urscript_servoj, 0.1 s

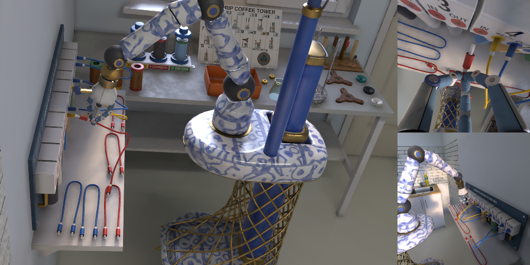R joints -9 22 3 106 -7 39 118, 548 85 205, 23 -1 -97, -21 -98 -4, 2, tips 0 -11 145, 7 5 143, -3 6 142. Torso joints 562. Base. Camera 508 1518 1253, -17 -79 -59, -98 11 14
servoj([-0.1543, 0.3906, 0.0535, 1.8435, -0.1137, 0.6855, 2.0679])
rq_move(252)
set_thumb([0.000, -0.011, 0.145])
set_index([0.007, 0.005, 0.143])
set_middle([-0.003, 0.006, 0.142])
set_torso([0.562])
set_base([0.000, 0.000, 0.0000])

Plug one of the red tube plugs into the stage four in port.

servoj([-0.1465, 0.4495, 0.0433, 1.8438, -0.1169, 0.6223, 2.0562])
rq_move(251)
set_thumb([0.000, 0.004, 0.136])
set_index([-0.010, -0.005, 0.131])
set_middle([0.009, -0.005, 0.132])
set_base([0.000, 0.000, 0.0001])
